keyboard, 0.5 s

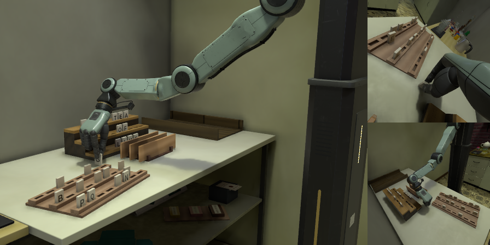R -317 430 1474, 0 100 2, -48 2 -88, 0, tips 20 40 149, 22 63 150, 8 53 78, -13 51 69. Base. Camera 477, 0 20 98, 100 -1 0

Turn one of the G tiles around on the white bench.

> f5 s1 i1 l1 thumb -1 -8 2 index 0 2 2
